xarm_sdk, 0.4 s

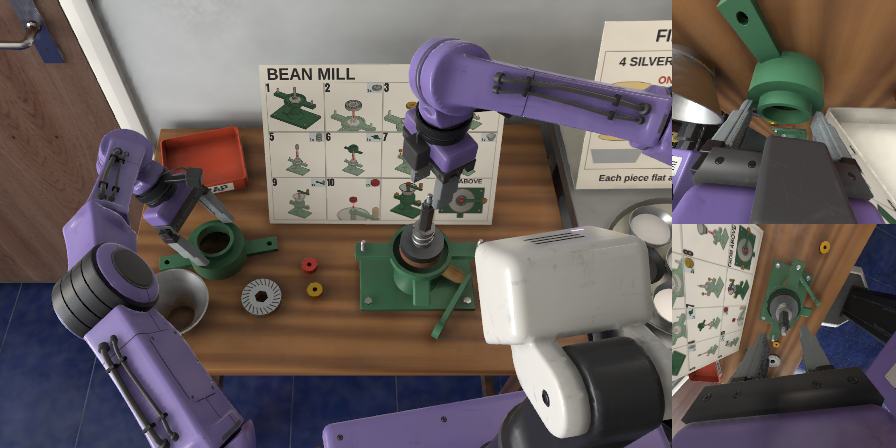R 448 -35 283, 0 0 -100, -94 -34 0, 44. L 559 313 63, -29 -49 -82, 86 -52 0, 85. Base. Camera -34 160 979, 54 -6 -84, -16 -99 -3
right.set_servo_cartesian([448.2, -34.7, 283.0, 180.0, -0.1, -69.8])
right.set_gripper_position(394)
left.set_servo_cartesian([559.0, 312.7, 62.9, 179.9, 34.9, 58.8])
left.set_gripper_position(770)
base.move(0.0, 0.0, 0.0)

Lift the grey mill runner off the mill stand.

right.set_servo_cartesian([449.1, -34.7, 282.6, 180.0, -0.1, -69.8])
left.set_servo_cartesian([558.3, 312.0, 61.2, 180.1, 34.9, 58.9])
left.set_gripper_position(850)
base.move(-0.1, 0.0, 0.0)
